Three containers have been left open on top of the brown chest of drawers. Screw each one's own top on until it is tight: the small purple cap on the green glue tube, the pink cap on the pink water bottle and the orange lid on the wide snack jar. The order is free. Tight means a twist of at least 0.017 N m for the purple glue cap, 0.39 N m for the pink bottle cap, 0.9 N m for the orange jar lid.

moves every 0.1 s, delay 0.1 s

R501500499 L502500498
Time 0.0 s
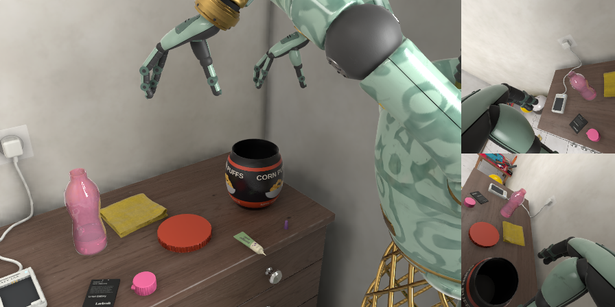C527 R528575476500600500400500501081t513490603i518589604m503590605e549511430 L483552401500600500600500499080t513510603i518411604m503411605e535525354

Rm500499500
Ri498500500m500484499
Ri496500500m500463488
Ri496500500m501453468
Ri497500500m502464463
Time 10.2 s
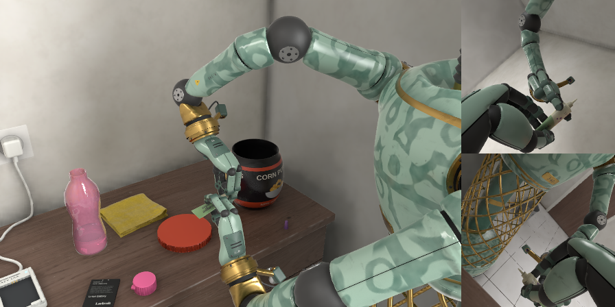C527 R499610417500600500562500422005t513526605i513551605m506537555e525538419 L493612412452499588502600502009t513471605i518450605m504450605e531596343

Lt500495500i500505500m500504500
Lt500500499i500499500m500505500
Lt500501499m500505500
Lt500497499i500503499m500500499
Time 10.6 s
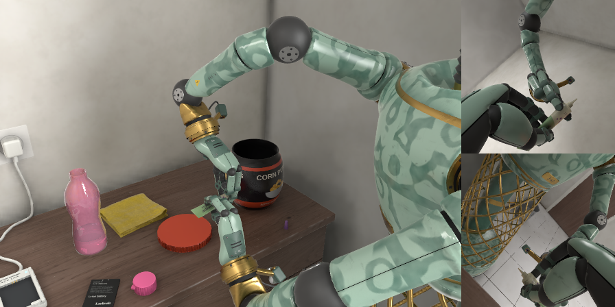C527 R499610417500600500562500422006t513526605i513551605m506537555e525538419 L493612412452499588502600502005t513470605i518451606m504454605e531596343

Lt501491498i500506499m500499499
Lt501486497i499508498m500500499
Lm500502499
Lt501490497i499508497m500503499
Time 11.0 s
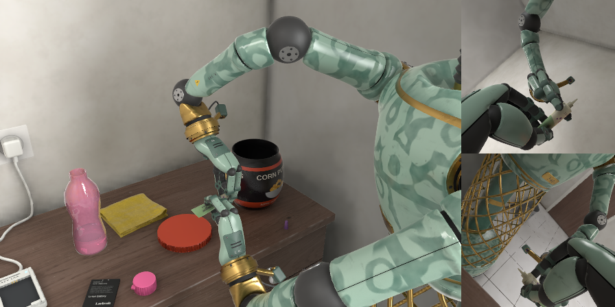C527 R499610417500600500562500422006t513526605i513551605m506537555e525538419 L493612412452499588502600502003t513468605i518452606m504453605e531596343

hold
hold
hold
hold
L502498498
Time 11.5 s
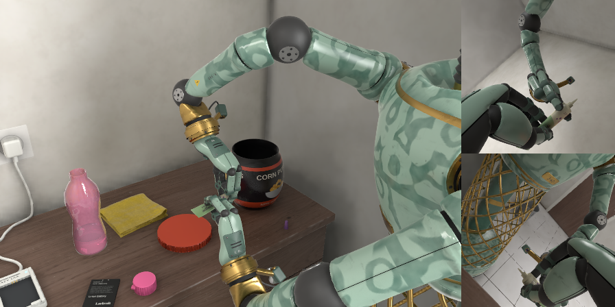C527 R499610417500600500562500422006t513526605i513551605m506537555e525538419 L493612412452499588502600502003t512468605i517452606m503453605e531596343

hold
L501499499
hold
hold
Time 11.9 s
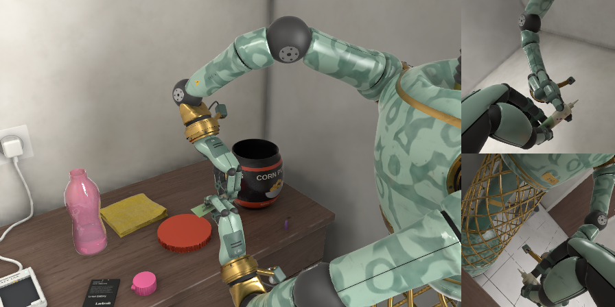C527 R499610417500600500562500422006t513526605i513551605m506537555e525538419 L493612411452499588502600502003t512468605i517452606m503453605e530596342

Rt500505499i501495499
Rt500502500i500498500
Rt500499500i500501500
Rt500498500i500502500
Rt500497500i500503500
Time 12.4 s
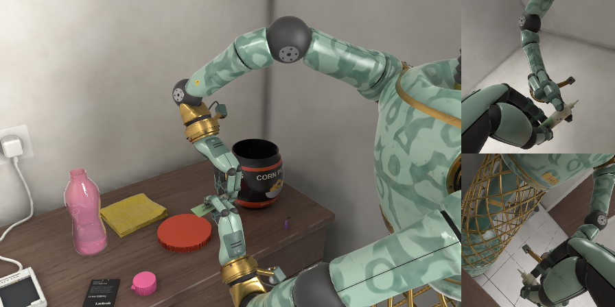C527 R499610417500600500562500422008t513525605i513553606m506537555e525538419 L493612411452499588502600502003t512468605i517452606m503453605e530596342

Rt500496500i500504500
Rt500495500i500505500m500500502
Rt500497499m500501503
Rm500501503
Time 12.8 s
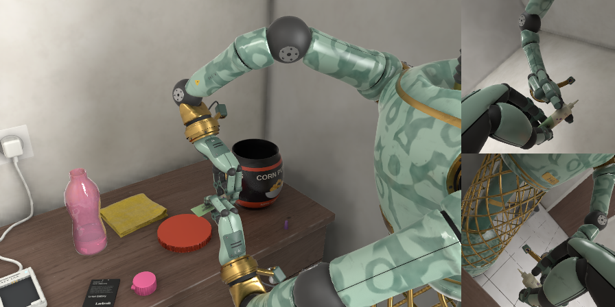C527 R499610417500600500562500422014t512521605i513557606m506537556e525538419 L493612411452499588502600502003t512468605i517452606m503453605e530596342

Rm500500504
R502497499m500499503
R502486500m500499503
R504477502500503500500
